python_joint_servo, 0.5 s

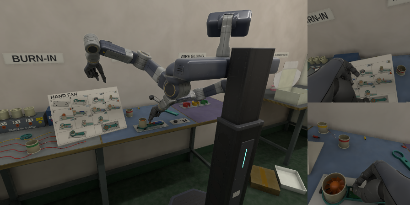R joints -19 62 -84 85 18 -90 124, 391 219 54, 10 41 -91, 97 -25 0, 0, tips 15 43 124, 21 51 126, 6 44 64, -10 41 57, -22 42 52. L joints 20 112 75 80 -65 -115 -58, 395 523 358, 15 -34 -93, -91 -41 0, 37, tips 15 -11 124, 15 -82 126, 7 -44 74, -10 -40 66, -21 -39 60. Torso joints 536. Base. Camera -554 615 533, 86 -39 -32, -40 -91 1
right.servo_j([-0.340, 1.086, -1.470, 1.488, 0.319, -1.577, 2.167])
right.gripper.move(0.000)
right.move_thumb(0.015, 0.043, 0.124)
right.move_index(0.021, 0.051, 0.126)
right.move_middle(0.006, 0.044, 0.064)
right.move_ring(-0.010, 0.041, 0.057)
right.move_little(-0.022, 0.042, 0.052)
left.servo_j([0.347, 1.954, 1.304, 1.400, -1.137, -2.015, -1.005])
left.gripper.move(0.037)
left.move_thumb(0.015, -0.011, 0.124)
left.move_index(0.015, -0.082, 0.126)
left.move_middle(0.007, -0.044, 0.074)
left.move_ring(-0.010, -0.040, 0.066)
left.move_little(-0.021, -0.039, 0.060)
torso.move(0.536)
base.move(0.000, 0.000, 0.000)

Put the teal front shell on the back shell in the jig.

right.servo_j([-0.304, 1.109, -1.460, 1.529, 0.320, -1.674, 2.201])
right.gripper.move(0.036)
right.move_thumb(0.015, 0.009, 0.125)
right.move_index(0.016, 0.082, 0.126)
right.move_middle(0.006, 0.044, 0.071)
right.move_ring(-0.010, 0.040, 0.063)
right.move_little(-0.021, 0.039, 0.058)
left.servo_j([0.345, 1.952, 1.304, 1.403, -1.137, -2.014, -1.007])
left.move_index(0.015, -0.083, 0.126)
left.move_middle(0.007, -0.044, 0.073)
left.move_little(-0.022, -0.039, 0.059)
